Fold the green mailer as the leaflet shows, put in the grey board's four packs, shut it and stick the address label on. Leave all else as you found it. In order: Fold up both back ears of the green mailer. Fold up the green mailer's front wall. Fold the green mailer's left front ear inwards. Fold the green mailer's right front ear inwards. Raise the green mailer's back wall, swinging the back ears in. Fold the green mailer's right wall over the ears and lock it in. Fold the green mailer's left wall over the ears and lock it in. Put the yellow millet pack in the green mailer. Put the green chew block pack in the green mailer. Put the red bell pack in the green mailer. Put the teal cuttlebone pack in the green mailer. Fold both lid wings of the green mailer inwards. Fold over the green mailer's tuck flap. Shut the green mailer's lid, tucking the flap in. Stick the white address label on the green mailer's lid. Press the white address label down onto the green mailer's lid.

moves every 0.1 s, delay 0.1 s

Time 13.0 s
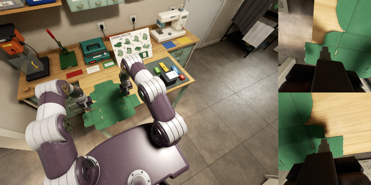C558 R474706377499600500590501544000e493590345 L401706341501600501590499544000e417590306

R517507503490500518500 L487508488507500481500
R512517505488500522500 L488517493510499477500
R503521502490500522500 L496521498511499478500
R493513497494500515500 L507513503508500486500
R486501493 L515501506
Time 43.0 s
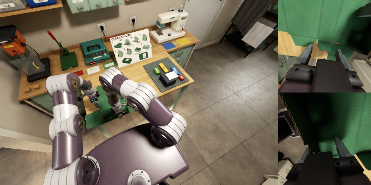C558 R459719337500600502457498590068e471594326 L414701354500600500543500410079e425589313

R501509499 L499521498
R501510499 L500527497
L501522496
L502514494
L504506491
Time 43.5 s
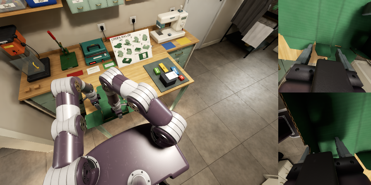C558 R458719337499600502457498590068e471594326 L414710353500600500543500410079e424596315

L504499490
L504494491
L504492490
L505491488
L506492485
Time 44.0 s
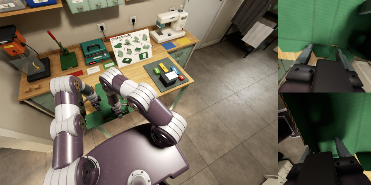C558 R458719337499600502457498590068e471594326 L415709349499600502543502410081e425592314

L507493483
L508495481
L508497479
L508499479
L508501480
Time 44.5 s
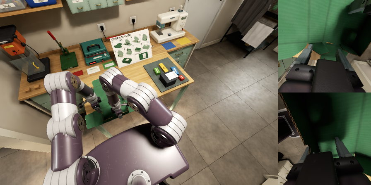C558 R458719337499600502457498590068e471594326 L418703342498600503543503410080e427583312

L507503481
L507506482
L505507485
L503507491
hold
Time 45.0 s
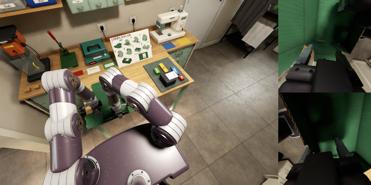C558 R458719337499600502457498590068e471594327 L421703336498600503543503410080e428581312

hold
L502506493
L504506489
L504506489
R501508499 L503506490
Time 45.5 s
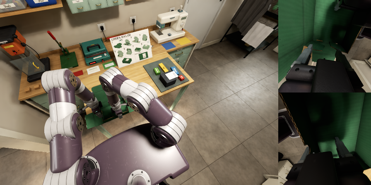C558 R458719337499600502457498590069e471594326 L423703334499600502543503410079e428580312

R502502500
R503493500 L501506492497500499495
R503476500 L501506493
R503461500
R506459502 L502504496
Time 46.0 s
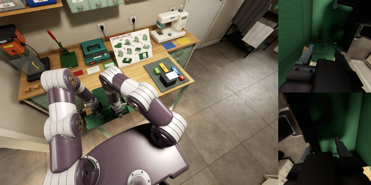C558 R460712336500600501457499590068e474585324 L424703332500600501543501410073e429580311

R513465505498500499500
R530475512496502498500
R547486519495505496500
R554494521493509496500 L501504497
R553498520492515497460
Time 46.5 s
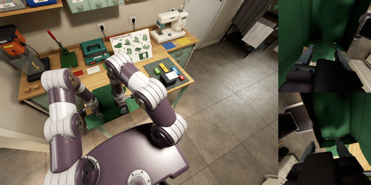C558 R474699343504600495462506592068e487575333 L424703332500600500543500410073e429580311

R546502516490530500460
R539505513488544503460
R535508511488549505462
R534509511488551505500
R533509511488551505500 L501504497500500500500
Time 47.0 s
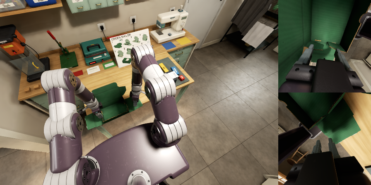C558 R497702351487596476527527593000e513581348 L424703331500600500543500410073e429580311

R532510511488549506500
R530517509489545506500
R524523507491536505500
R513528504494521504500
R504527501497507502500
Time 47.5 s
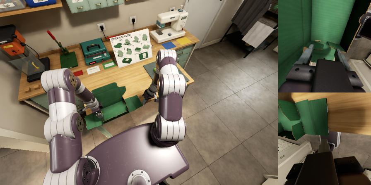C558 R511709356459588477577547543000e534591353 L423703331500600500543500410073e428580311

R500517499
hold
R499500498501500500500
hold
hold
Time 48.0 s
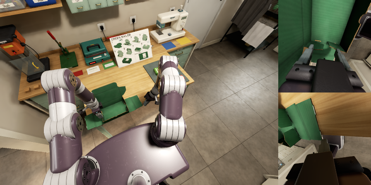C558 R512717356455587478579550537000e537600354 L424703331500600500543500410073e428580311

R493515496500498502500
R488527494499497503500
R488512494
R491486495500500501500
R489470494
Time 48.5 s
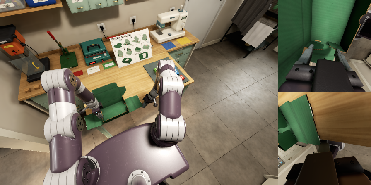C558 R508723355454585475576552538000e534606355 L423703331500600500543500410073e428580310

R483465492499500502500
R476463494498500504500
R469464495497500505510
R466470499497499505508
R466478501497500506529
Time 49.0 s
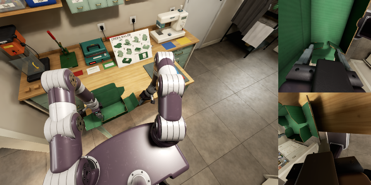C558 R497704353450582474574557537009e526589352 L423703331500600500543500410073e428580311

R468489502496500508500
R472498504496500509531
R475505503496500509500
R475509502497500507508
R476509499498501504500
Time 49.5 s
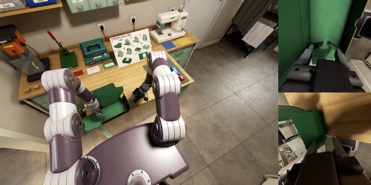C558 R483702355440573468565568533063e520595353 L423703331500600500543500410073e428580311

R476507497500501502495
R478503496
R481500494e484499500 Le499503501
R483499494501500497500
R485501494503500494494 L500503498
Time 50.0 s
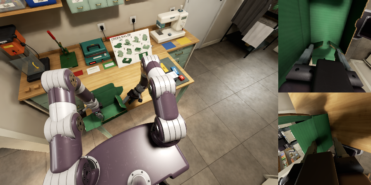C558 R471704353438571468564570532057e511597352 L423703331500600500543500410074e428580311

R491504496507501488500 L500501498
R497508497509500482492 L500499498
R500510498510500479500 L500497498
R502512499510500478494 L500495499
R504516499510500479500 L500493500
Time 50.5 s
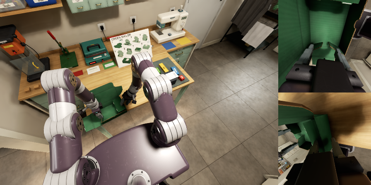C558 R468706352456587477577550539044e502590348 L424703331500600500543500410073e429579311

R505518499509500479495 L499493498499498499500
R505513500509500480500 L490491485494487496500
R505509500509499482497 L480490471489476493500
R504506499508499485500 L478495470490471491500
R503505499507500487500 L481502476495470491500
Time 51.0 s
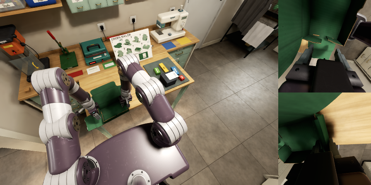C558 R470713353491599494589511545031e485589341 L418699323508599491562488423073e420576306

R503504500506500489493 L483505480497469491460
R505503501506500490500 L482506478497464490460
R508500503505500490490 L477508475497457488460
R507498503504501492490 L475509472497453487467
R506497503502501495490 L474509472496452487500
